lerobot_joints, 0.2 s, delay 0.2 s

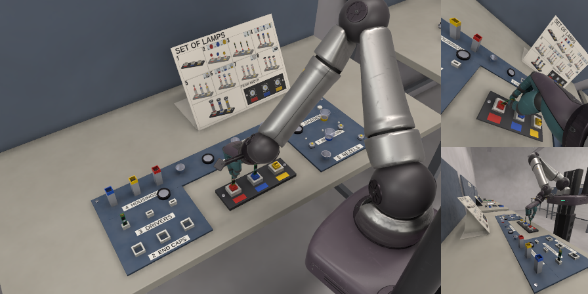R joints 32 54 50 127 -129 54 127, 487 49 90, 5 -1 -100, 96 -26 5, 0, tips 15 38 125, 16 53 126, 6 44 67, -10 41 60, -22 40 55. Torso joints 806. Camera -89 574 962, 55 -46 -70, -67 -75 -3
{"j1.pos": 32.4, "j2.pos": 54.2, "j3.pos": 50.4, "j4.pos": 126.7, "j5.pos": -128.8, "j6.pos": 53.5, "j7.pos": 127.4, "grip.pos": 0, "thumb_x.pos": 14.8, "thumb_y.pos": 38.0, "thumb_z.pos": 124.5, "index_x.pos": 16.4, "index_y.pos": 52.6, "index_z.pos": 125.9, "middle_x.pos": 6.5, "middle_y.pos": 44.4, "middle_z.pos": 67.2, "ring_x.pos": -9.6, "ring_y.pos": 41.4, "ring_z.pos": 59.7, "little_x.pos": -21.6, "little_y.pos": 40.2, "little_z.pos": 54.6, "t1.pos": 806.1}

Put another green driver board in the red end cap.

{"j1.pos": 31.9, "j2.pos": 55.7, "j3.pos": 49.6, "j4.pos": 126.2, "j5.pos": -130.3, "j6.pos": 54.2, "j7.pos": 128.3, "grip.pos": 0, "thumb_x.pos": 15.9, "thumb_y.pos": 45.5, "thumb_z.pos": 122.7, "index_x.pos": 17.2, "index_y.pos": 46.4, "index_z.pos": 124.1, "middle_x.pos": 6.5, "middle_y.pos": 44.4, "middle_z.pos": 67.1, "ring_x.pos": -9.7, "ring_y.pos": 41.5, "ring_z.pos": 59.5, "little_x.pos": -21.4, "little_y.pos": 40.2, "little_z.pos": 54.6, "t1.pos": 806.1}
